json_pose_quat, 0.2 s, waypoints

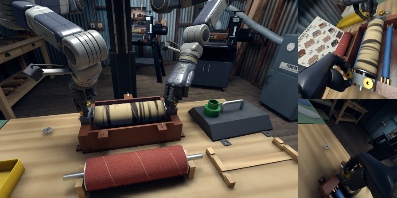R 484 -144 124, 0 0 -100, -91 -41 0, 18, tips 14 31 124, 24 64 125, 7 64 125, -10 43 56, -22 42 51. L 480 156 123, 1 1 -100, -72 69 0, 17, tips 11 -31 124, 25 -62 126, 6 -64 126, -9 -40 58, -21 -41 52. Base. Camera 931 -14 397, -86 16 -48, 18 98 0
{"right": {"position": [0.484, -0.144, 0.124], "rotation": [0.002, 0.839, -0.544, 0.001], "gripper": 0.018, "thumb": [0.014, 0.031, 0.124], "index": [0.024, 0.064, 0.125], "middle": [0.007, 0.064, 0.125], "ring": [-0.010, 0.043, 0.056], "little": [-0.022, 0.042, 0.051]}, "left": {"position": [0.480, 0.156, 0.123], "rotation": [0.004, -0.394, 0.919, 0.002], "gripper": 0.017, "thumb": [0.011, -0.031, 0.124], "index": [0.025, -0.062, 0.126], "middle": [0.006, -0.064, 0.126], "ring": [-0.009, -0.040, 0.058], "little": [-0.021, -0.041, 0.052]}, "base": [0.000, 0.000, 0.000]}

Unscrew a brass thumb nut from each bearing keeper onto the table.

{"right": {"position": [0.484, -0.143, 0.124], "gripper": 0.003, "thumb": [0.016, 0.047, 0.119], "index": [0.022, 0.055, 0.122], "middle": [0.006, 0.058, 0.122], "ring": [-0.011, 0.043, 0.056]}, "left": {"position": [0.479, 0.156, 0.123], "rotation": [0.004, -0.488, 0.873, 0.002], "gripper": 0.002, "thumb": [0.021, -0.047, 0.119], "index": [0.022, -0.053, 0.123], "middle": [0.006, -0.055, 0.122], "ring": [-0.010, -0.041, 0.057], "little": [-0.021, -0.041, 0.051]}}
